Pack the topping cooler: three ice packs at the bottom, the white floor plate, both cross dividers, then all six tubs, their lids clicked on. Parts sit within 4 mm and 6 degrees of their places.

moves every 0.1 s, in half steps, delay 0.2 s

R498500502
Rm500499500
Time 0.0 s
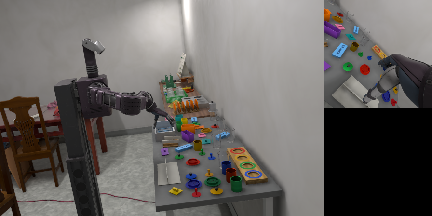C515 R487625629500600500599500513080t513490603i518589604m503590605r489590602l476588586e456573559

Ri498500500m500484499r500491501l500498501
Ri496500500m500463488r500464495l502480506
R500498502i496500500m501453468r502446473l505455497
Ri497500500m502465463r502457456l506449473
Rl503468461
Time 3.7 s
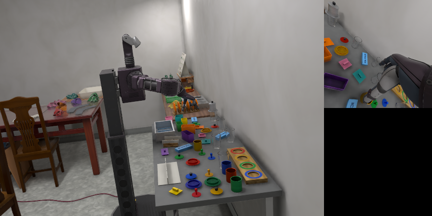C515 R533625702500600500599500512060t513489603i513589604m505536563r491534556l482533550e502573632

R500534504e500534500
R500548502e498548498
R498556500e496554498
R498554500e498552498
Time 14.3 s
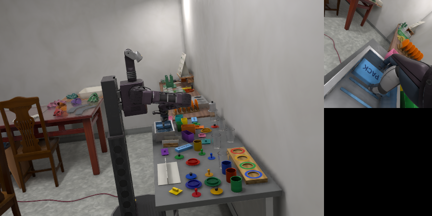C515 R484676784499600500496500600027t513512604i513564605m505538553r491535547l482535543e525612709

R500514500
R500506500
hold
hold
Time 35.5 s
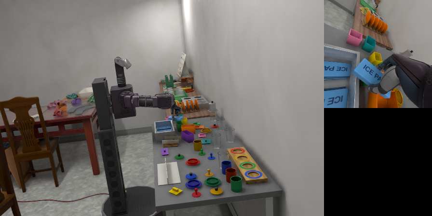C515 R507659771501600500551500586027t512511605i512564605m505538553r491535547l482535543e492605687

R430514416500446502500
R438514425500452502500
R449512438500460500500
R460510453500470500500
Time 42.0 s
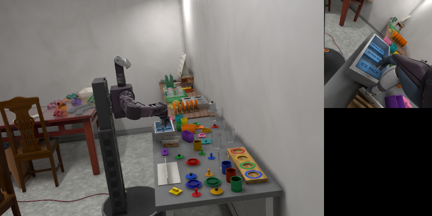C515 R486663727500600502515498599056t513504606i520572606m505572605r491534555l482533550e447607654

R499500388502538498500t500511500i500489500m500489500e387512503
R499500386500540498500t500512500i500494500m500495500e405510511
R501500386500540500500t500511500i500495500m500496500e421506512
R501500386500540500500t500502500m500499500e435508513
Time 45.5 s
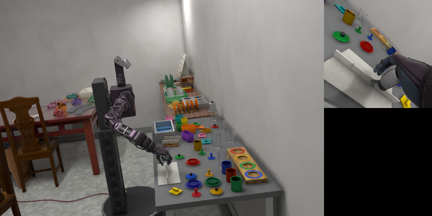C515 R485672609512599500599488503019t513524604i520555605m505555605r491534555l482533550e413617654

R502524504t499504500i500495500m500495500
R500522504
R500516504t500504500i500494500m500495500
Rt500504500i500494500m500495500
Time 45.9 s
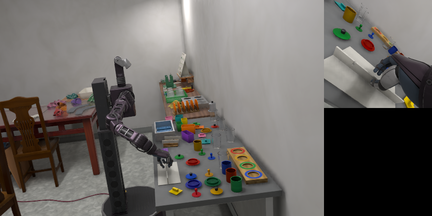C515 R485677609512599501599488503017t513524604i520554606m505554605r491534555l482533550e415619654

Rt500504500i500494500m500495500
Rt500504500i500494500m500495500
Rt500504500i500495500m500495500
Rt500502500i499498499m500497500
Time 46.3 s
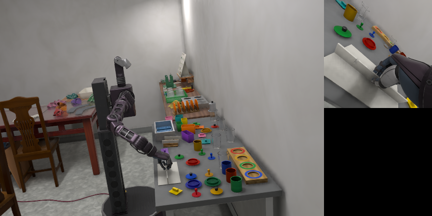C515 R485679609512599500599488503005t513530604i520547606m505547605r491534555l482533550e415620654

Rt501506498i499496498m500498498
R502498502t501512495i498494497m499496497r500500498l500500498
R502492502t502517493i498494497m499495496
R502472502r500500497
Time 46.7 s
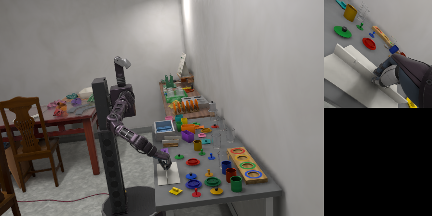C515 R485679609512599500599488503001t512530605i520543606m505544605r491534555l482533550e415620654

R502448506t503517494i499494498m500494498l501500498
R502424520m500493497r500500498
R507410541r500500498l501500498
R512426571500498500500
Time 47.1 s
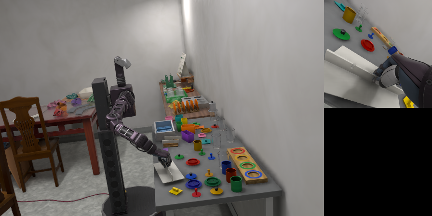C515 R486674609511599500599489503000t511531604i519541605m505545605r491534553l482533548e414618654

R521450596500496500500m499492496r500500498l500500498
R523472610500496500500
R525482616500494500500r500501498l500500498
R525488618e486478505
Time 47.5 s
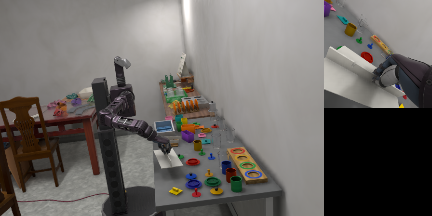C515 R488660622511599500599489504000t512532604i520542606m505545605r492534551l483533546e405610655

R525490618502494500500
R525490616r500501498l500501499
R525492618502494500500
R525492618e519490493
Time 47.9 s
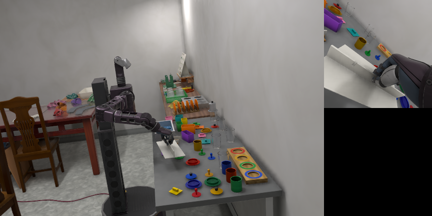C515 R493657645511599500599489507000t512532604i520542606m505544605r492534549l482533544e401604656

R523492618500496500500e527506492
R525492618500496500500
R523494614502494500500
R524494606
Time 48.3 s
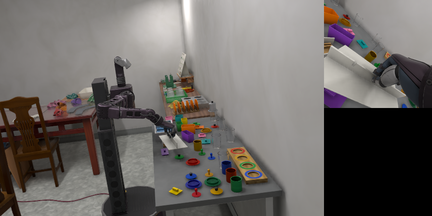C515 R498655669511599500599489511000t512532604i520542606m505544605r492535547l482534543e405601655

R519496590500496500500
R515496569
R510496547502498500500
R504498526
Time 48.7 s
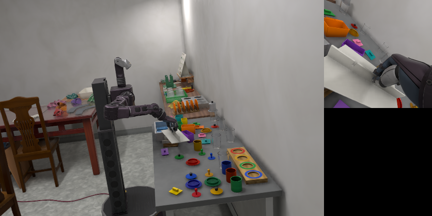C515 R502655690511599501598489514000t512532604i520542606m505544605r492535547l482534543e417604653

hold
hold
hold
hold
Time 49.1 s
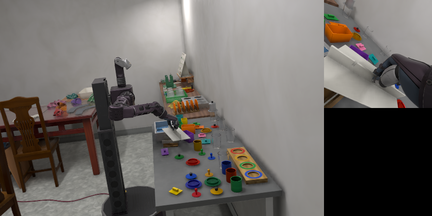C515 R503654696511599502598489515000t512532604i520542606m505544605r492535547l482534543e422605652

hold
hold
hold
B496501496
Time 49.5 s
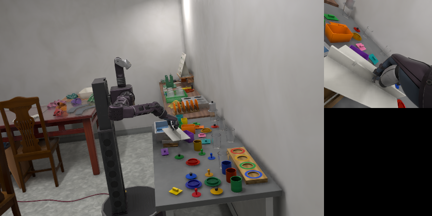C515 R503654696511599502598489515000t512532604i520542606m505544605r492535547l482534543e421605652

B485504486
R498498502 B470508472
R490494501498500498500 B457512459
B449515451
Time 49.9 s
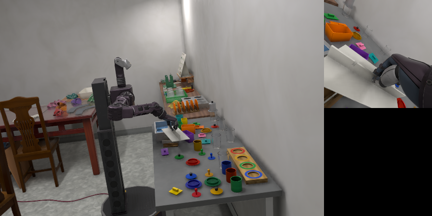C515 R501655695510599502599490513000t512532604i520542606m505544605r492535547l482534543e417605652

R496496504 B446516448
R504500504 B448515450
B457512458
B469508470
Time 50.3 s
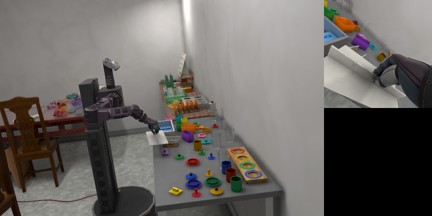C515 R467654686511599500599489500000t512532604i520542606m505544605r492535547l482534543e380605655

Rt504516494i498493497r500501500l500501500 B485504485
hold
hold
hold
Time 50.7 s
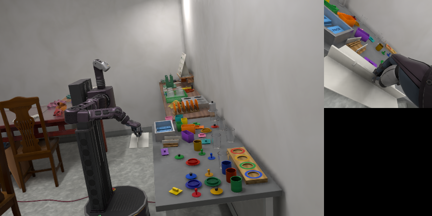C515 R444654683512599498599488490000t512532604i521542606m505544605r492535547l482534543e356605660

hold
hold
hold
hold
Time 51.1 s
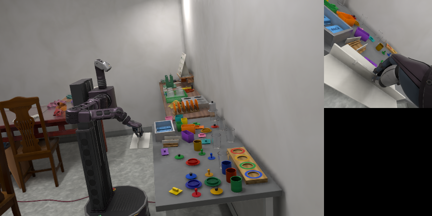C515 R446655683511599499599489491000t513532604i521543606m505544605r492536547l482535543e356605660

R517498517
R535496535
R560494557498498498500
R575494570
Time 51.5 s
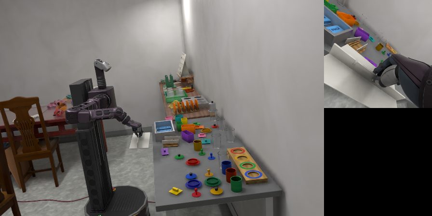C515 R447654684511599498599489490000t513532604i521543606m505544605r492536547l482535543e357605660

R580496580498498498500
R578496586
R571498594498498498500
R564498599498498498500
